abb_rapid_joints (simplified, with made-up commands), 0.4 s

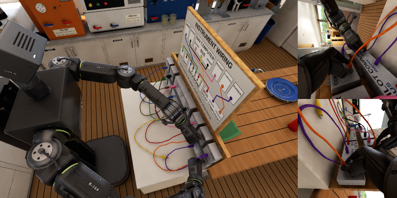R joints 85 51 -125 61 17 43 21, 626 -308 865, 65 20 -73, 0 97 26, 0, tips 17 32 105, 14 52 106, 6 38 53, -8 36 47, -19 35 42. L joints 81 -10 -85 52 63 -37 -37, 629 -219 978, 67 -3 -74, 3 100 -1, 1, tips 13 -30 104, 15 -49 106, 6 -38 53, -9 -36 47, -18 -35 43. Torso joints 712. Base. Camera 353 -406 1661, 13 56 -82, 97 -24 -1
T_ROB_R: MoveAbsJ [84.9,51.0,-124.8,61.4,16.5,43.1,21.0], v10, fine, tool0;
T_ROB_R: g_MoveTo 0.3;
T_ROB_R: Set_thumb [17.2,32.0,104.7];
T_ROB_R: Set_index [14.0,51.9,105.9];
T_ROB_R: Set_middle [5.6,37.9,52.9];
T_ROB_R: Set_ring [-8.3,36.3,47.1];
T_ROB_R: Set_little [-18.6,34.9,42.4];
T_ROB_L: MoveAbsJ [80.5,-10.3,-85.5,51.8,63.4,-36.7,-36.8], v10, fine, tool0;
T_ROB_L: g_MoveTo 1.5;
T_ROB_L: Set_thumb [13.2,-29.6,103.8];
T_ROB_L: Set_index [14.9,-49.1,105.9];
T_ROB_L: Set_middle [5.6,-38.2,53.0];
T_ROB_L: Set_ring [-8.5,-36.1,47.1];
T_ROB_L: Set_little [-18.2,-34.9,42.8];
Set_torso [712.1];
Set_base [0.0,0.0,0.0];

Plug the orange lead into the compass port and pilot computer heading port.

T_ROB_R: MoveAbsJ [85.0,51.5,-124.6,62.5,16.6,42.0,20.8], v20, fine, tool0;
T_ROB_R: Set_thumb [15.1,56.5,92.9];
T_ROB_R: Set_index [17.6,25.9,93.3];
T_ROB_R: Set_middle [5.6,37.4,53.6];
T_ROB_R: Set_ring [-8.5,36.0,47.0];
T_ROB_R: Set_little [-17.6,34.1,43.0];
T_ROB_L: MoveAbsJ [80.5,-10.1,-85.6,52.3,62.4,-36.7,-35.8], v10, fine, tool0;
T_ROB_L: g_MoveTo 0.0;
T_ROB_L: Set_thumb [13.5,-51.4,94.7];
T_ROB_L: Set_index [17.4,-25.1,94.7];
T_ROB_L: Set_ring [-9.0,-35.5,46.9];
T_ROB_L: Set_little [-17.9,-34.9,43.4];
Set_base [0.5,0.0,0.0];
